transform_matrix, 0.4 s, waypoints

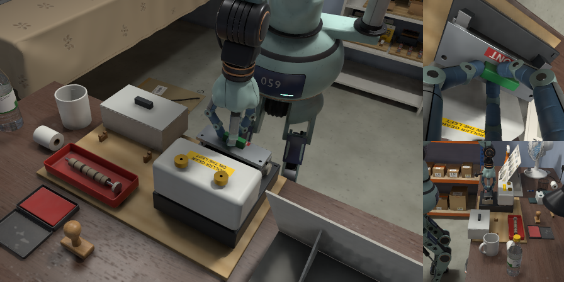R 393 -50 138, 0 -1 -100, 21 98 0, 16, tips 0 -21 145, 12 6 146, -12 6 146. Base. Camera 997 74 648, -73 -20 -65, -30 95 5
matrix: -0.979 0.206 0.003 0.393 0.206 0.979 -0.005 -0.050 -0.004 -0.005 -1.000 0.138; gripper: 0.016; thumb: 0.000 -0.021 0.145; index: 0.012 0.006 0.146; middle: -0.012 0.006 0.146
base: 0.000 0.000 0.000

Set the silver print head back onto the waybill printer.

matrix: -0.979 0.206 0.004 0.393 0.206 0.979 -0.006 -0.050 -0.005 -0.005 -1.000 0.131; gripper: 0.001; thumb: 0.000 -0.009 0.140; index: -0.011 -0.002 0.132; middle: 0.010 0.000 0.133
